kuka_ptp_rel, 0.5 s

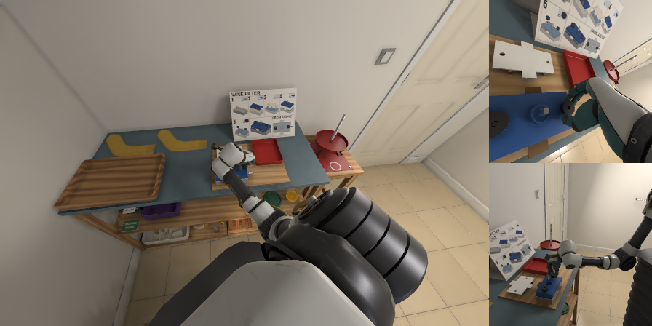R joints 12 10 90 -25 -89 68, 449 -389 892, 0 0 -100, 31 -95 -1, 24, tips 15 27 124, 24 67 125, 6 66 125, -10 41 59, -21 40 53. Torso joints 440. Base. Head -41 50. Camera 50 -54 1539, 49 -42 -76, -65 -76 0

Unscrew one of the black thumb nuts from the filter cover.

PTP_REL {A1 -10.72, A2 18.36, A3 10.87, A4 40.85, A5 20.45, A6 -44.12}
GRIP(9.3)
SET_thumb({thumb_x -0.1, thumb_y -1.2, thumb_z 0.0})
SET_index({index_x 0.4, index_y 1.6, index_z 0.0})
SET_ring({ring_x 0.1, ring_y 0.1, ring_z -1.7})
SET_little({little_x -0.4, little_y 1.0, little_z -1.4})
